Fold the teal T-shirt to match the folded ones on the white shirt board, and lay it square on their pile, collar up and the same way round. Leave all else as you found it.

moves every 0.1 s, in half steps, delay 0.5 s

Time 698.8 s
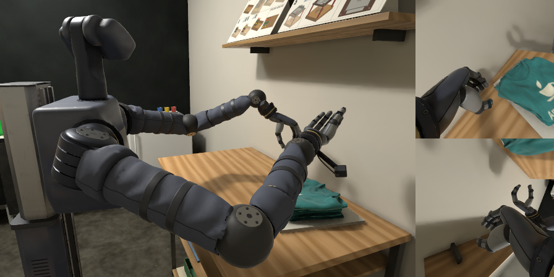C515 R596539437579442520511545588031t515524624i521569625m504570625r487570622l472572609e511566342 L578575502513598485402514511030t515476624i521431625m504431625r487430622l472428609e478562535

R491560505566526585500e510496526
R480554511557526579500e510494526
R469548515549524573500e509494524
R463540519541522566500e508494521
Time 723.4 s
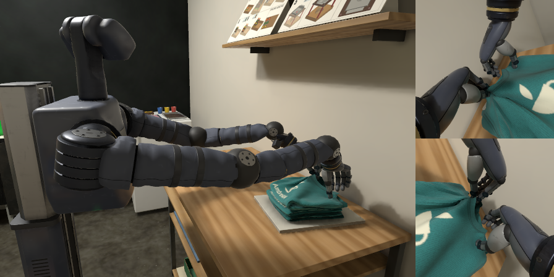C515 R604605459516599499558492581042t515518625i521575626m504576625r487575621l472578609e516557399 L597598481531595493413531539000t515455625i522445627m505456624r487453622l472451609e486572516

hold
Rt500500499
hold
Rt500505500i500494500m500495500r500495500l500495500
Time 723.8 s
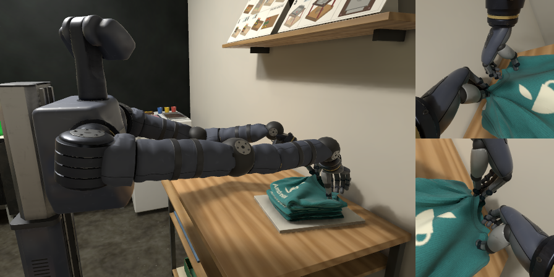C515 R604606459515599498558493581042t515519625i521575626m504576625r487575621l472578609e514554404 L597598481531595493413531539000t515455625i522445627m505456624r487453622l472451609e486572516

Rt500504501
R500502500i500494500m500495500r500495500l500495500
Rt500504500i500494500m500495500r500495500l500495500
Rt500506500i500494500m500495500r500495500l500495500
Ri500494500m500495500r500495500l500495500
Rt501506500i500494500m500495500r500495500l500495500
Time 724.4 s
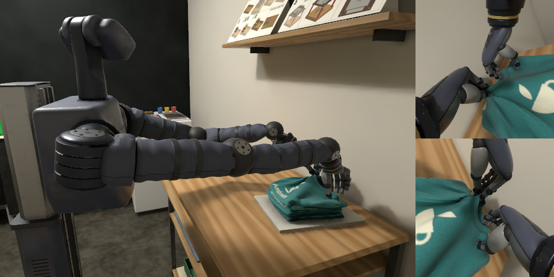C515 R604606459515599498558493581037t515520624i521572626m504573625r487573621l472575609e514554404 L597598481531595493413531539000t515455625i522445627m505456624r487453622l472451609e486572516

Rt501507500i500494500m500495500r500495500l500494500
Ri500494500m500495500r500495500l501494500
Rt500507500i500493500m500495500r500495500l501494500
Rt500507500i500493500m500495500r500495500l500494500
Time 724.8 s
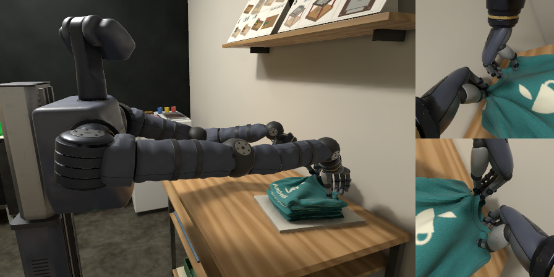C515 R604606459515599497558494581026t514524625i521565626m504567625r487567621l472569609e515554403 L597598481531595493413531539000t515455625i522445627m505456624r487453622l472451609e486572516

Rt500508499i500493499m500495500r500495500l500495500
Rt500508499i499492498m500494500r500495500l500494500
Rt500508499m500494499r500495500l500494500
Rm500494499r500495500l500494500
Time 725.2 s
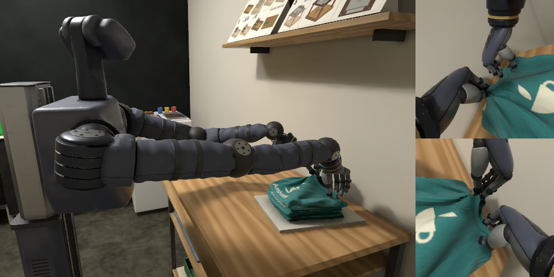C515 R604606459515599498558493581014t515530625i521558626m504561626r487561621l472562609e515554403 L597598481531595493413531539000t515455625i522445627m505456624r487453622l472451609e486572516

Rt501503499m500494499r500495500l500495500
Rm500494499r500495500
Rt501507498i500497499m500497498
Rt502522493i499491496m500495497
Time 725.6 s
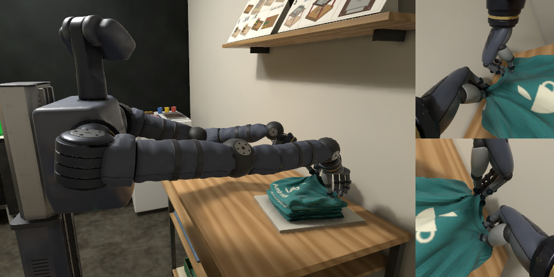C515 R604607459515599498558493581003t514536625i521551626m504555626r487554622l472555610e515554403 L597598481531595493413531539000t515455625i522445627m505456624r487453622l472451609e486572516

Rt504536484i498483492m500492494
Rt506545476i497477488m501488493
Ri497476488
hold
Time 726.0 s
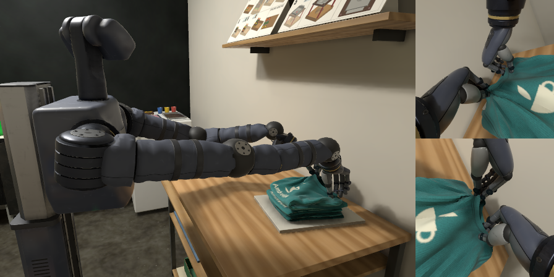C515 R604606459515599498558493581002t514535625i521551626m504552626r487548622l472549610e515554403 L597598481531595493413531539000t515455625i522445627m505456624r487453622l472451609e486572516

hold
hold
hold
hold
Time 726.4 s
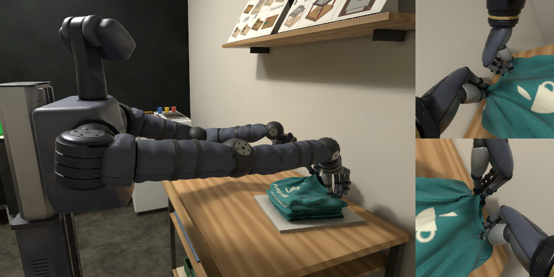C515 R604606459515599498558493581000t515538625i522552626m504554626r487547622l472549610e515554403 L597598481531595493413531539000t515455625i522445627m505456624r487453622l472451609e486572516

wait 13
R502492501503500499500 L500496500
R500484500505502498500e513514455 L498494499
R497480497507504499500 L498490499
R491482496507504499500 L496488498501498503500
R492474499510504498500 L496486498
R494470499510504498500 L496486500501500503500
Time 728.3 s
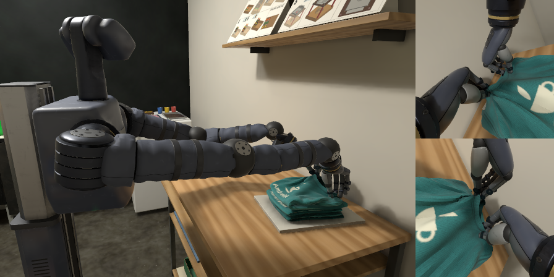C515 R604606459515599498558493581000t515538625i522552626m505555626r487547622l472549610e515555403 L597598481531595493413531539000t515455625i522445627m505456624r487453622l472451609e486571516

R494468499510504498500m500485493 L496486500501500503500
R494470498510504498500 L496486498503500503500
R494472498510502498500e505500469 L496488498
R496474498510502498500e505496474 L496488498
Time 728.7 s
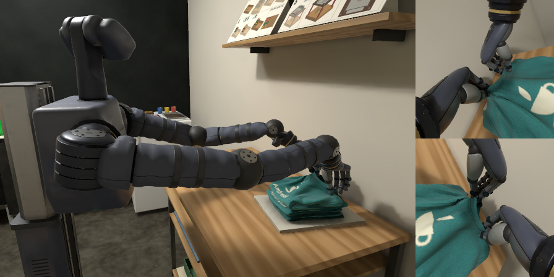C515 R603601459517599503560487579000t515538625i522552626m505555626r487547622l472549610e518558391 L597596481530595493413530538000t515455625i522445627m505456624r487453622l472451609e487570517

R496478498507502499500 L497490501502498501500
R496484498504502500500 L498490499
R497490501503502499500 L499494497499500502500
hold
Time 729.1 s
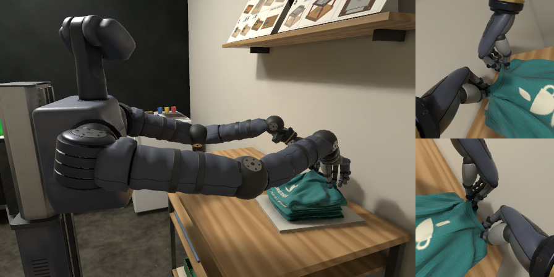C515 R602595459519598510562481576000t515539625i522552626m509554627r487547622l472549610e519559384 L596593481528596495412528539000t515455625i522445627m505456624r487453622l472451609e487569517

hold
hold
hold
R494490498 L494492499
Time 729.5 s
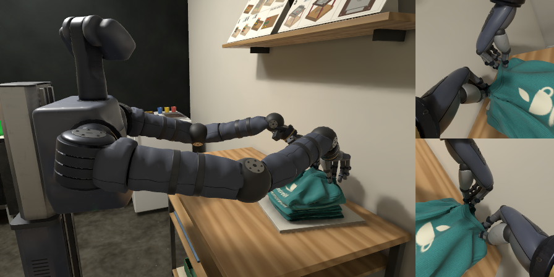C515 R601591459520597513563477574000t515539625i522552626m509554627r487547622l472549610e519559380 L596591481528596495412527538000t515455625i522445627m505456624r487453622l472451609e487568517

R491480496 L488482497
R487472494501502498500 L484474497
R483468495 L482470497502500501500
R479466493501500498500 L478468495
R476466494501500498500 L476468494e491490520
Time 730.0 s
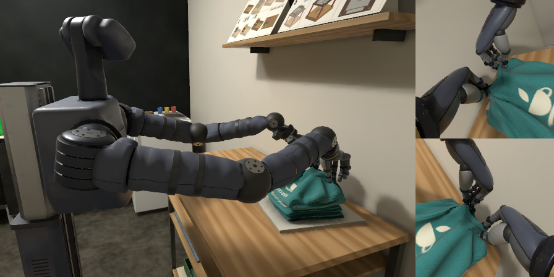C515 R601591459520597513563477574000t515539625i522552626m509554627r487547622l472549610e519559380 L595591480527596495412527539000t515455625i522445627m505456624r487453622l472451609e487568517

R475466493501502498500 L472466494e492488523
R471464492501502498500 L468466493502500501500
R465464489 L465466491
R461466490 L463468490
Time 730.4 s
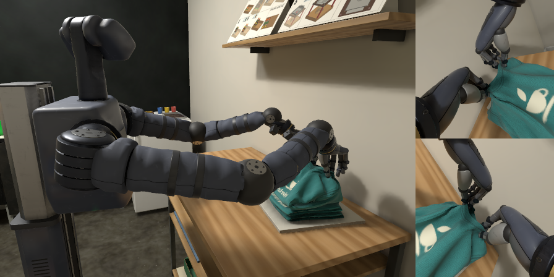C515 R597584457521597514563476574000t515539625i522552626m509555627r487547622l472549610e520558375 L591585480527596496412526539000t515455625i522445627m505456624r487453622l472451609e486566520

R457466488 L457468492
R455466489 L454468491500500500500
R450468489e497486466 L450472489
R446472488500500500500 L448476488
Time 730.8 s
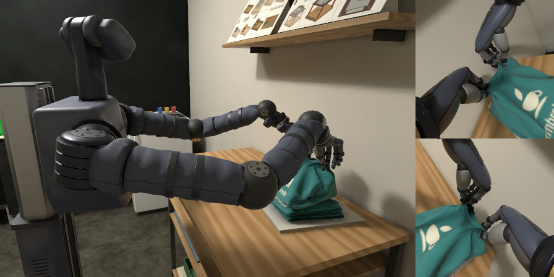C515 R590576455523596514564474573000t515539625i522552626m509555627r487547622l472549610e520556368 L584577478527596497412526539000t515455625i522445627m505456624r487454622l472451609e484565525

R446478488 L450482489
R448484488 L452486490
R450488489 L452490490
R452490490 L452490490
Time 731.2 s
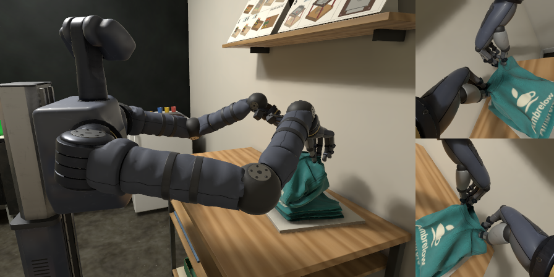C515 R582570453523596514564474573000t515539625i522552626m509555627r487547622l472549610e519554361 L575571476528596497412527539000t515455625i522445627m505456624r487454622l472452609e481564530

R454492491 L455492489
R456494490 L458494491
R458496491 L463496490
R463496490 L465498491
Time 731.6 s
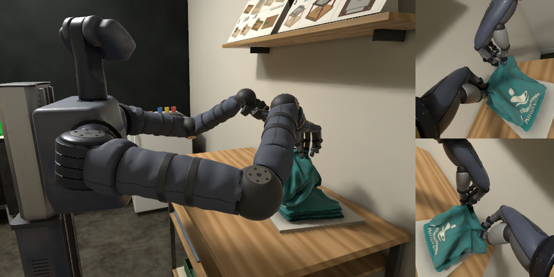C515 R569566450523596514564474572000t515539625i522552626m509555627r487547622l472549610e518554355 L563568474528596497412526539000t515455625i522445627m505456624r487454622l472452609e478565534

R466496492 L468498493e491496511
R472498494 L472498494
R484500497
R494500499 L494500498
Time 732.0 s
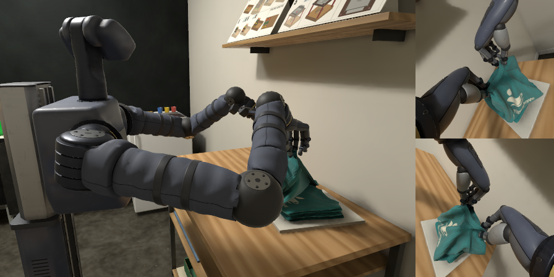C515 R560565448523596514564474572000t515539625i522552626m509555627r487547622l472549610e517554351 L554566472527596497412526539000t515455625i522445627m505456624r487454622l472452609e475566536

hold
hold
L500500500
hold
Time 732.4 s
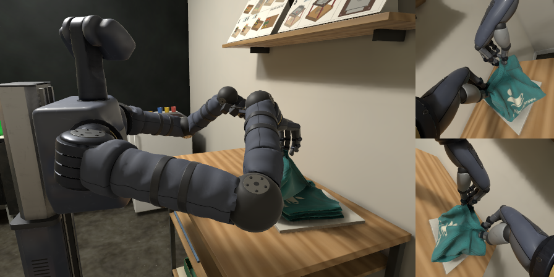C515 R555564447523596514564474573000t515539625i522552626m509555627r487547622l472549610e516555349 L550566471527596497412526539000t515455625i522445627m505456624r487454622l472452609e474565538

hold
hold
R499498502
hold
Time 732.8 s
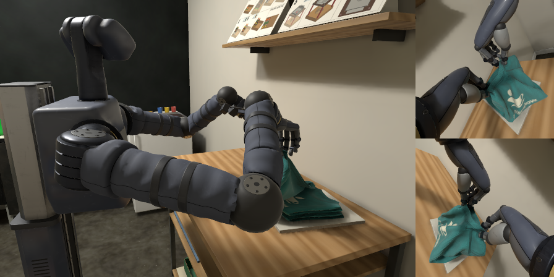C515 R555564447523596514564474573000t515539625i522552626m509555627r487547622l472549610e516554349 L550566471527596497412526539000t515455625i522445627m505456624r487454622l472452609e474565538

hold
hold
hold
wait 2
R511500500 L508500501
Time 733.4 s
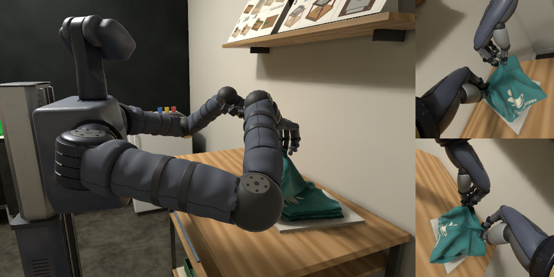C515 R555564448523596514564474573000t515539625i522552626m509555627r487547622l472549610e516554349 L550566471527596497412526539000t515455625i522445627m505456624r487454622l472452609e474565538

R523502503 L518500503
R528502506 L525500507
R532504507 L527502507
R534504508 L528504506
R535506509 L530504506
R540508509e504496515 L534506508
R542510509e504494515 L535508509
